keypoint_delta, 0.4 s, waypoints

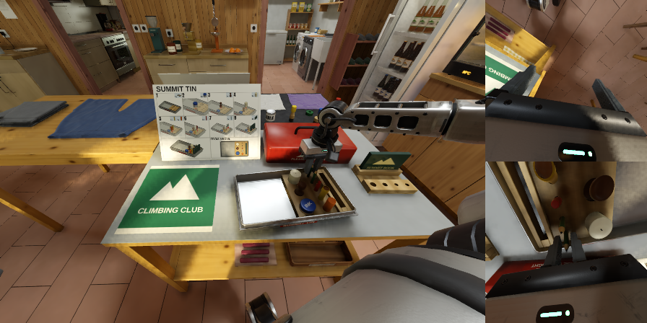R 241 410 399, 0 100 0, -99 0 -13, 18. L -425 283 33, 0 100 0, -91 0 -41, 110. Base. Head -24 43. Camera 470, 0 68 73, 100 0 0

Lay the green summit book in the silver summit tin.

R502459500 B500500500
